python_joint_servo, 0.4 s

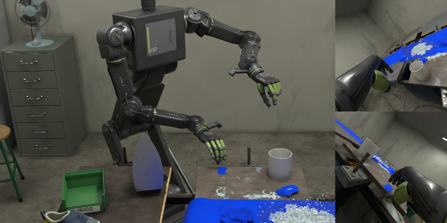R joints 7 -4 -53 68 -76 -66 97, 464 -7 26, 59 -20 -78, 76 -18 62, 38, tips 15 20 125, 21 73 125, 4 73 125, -13 74 122, -28 76 109. L joints 46 56 -66 113 6 -46 69, 550 205 239, 45 -8 -89, -87 16 -46, 14, tips 15 -26 124, 15 -67 125, 7 -44 74, -10 -41 66, -21 -39 60. Torso joints 462. Camera 1731 -1233 943, -74 56 -37, 62 78 -6
right.servo_j([0.131, -0.063, -0.926, 1.183, -1.335, -1.145, 1.690])
right.gripper.move(0.038)
right.move_thumb(0.015, 0.020, 0.125)
right.move_index(0.021, 0.073, 0.125)
right.move_middle(0.004, 0.073, 0.125)
right.move_ring(-0.013, 0.074, 0.122)
right.move_little(-0.028, 0.076, 0.109)
left.servo_j([0.798, 0.982, -1.148, 1.980, 0.106, -0.808, 1.196])
left.gripper.move(0.014)
left.move_thumb(0.015, -0.026, 0.124)
left.move_index(0.015, -0.067, 0.125)
left.move_middle(0.007, -0.044, 0.074)
left.move_ring(-0.010, -0.041, 0.066)
left.move_little(-0.021, -0.039, 0.060)
torso.move(0.462)

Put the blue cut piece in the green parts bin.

right.servo_j([0.225, -0.111, -1.028, 0.934, -1.342, -1.263, 1.937])
right.gripper.move(0.037)
right.move_ring(-0.013, 0.073, 0.122)
left.servo_j([0.800, 0.984, -1.148, 1.983, 0.110, -0.809, 1.194])
left.gripper.move(0.013)
left.move_thumb(0.015, -0.027, 0.124)
left.move_index(0.015, -0.066, 0.125)
left.move_middle(0.007, -0.043, 0.074)
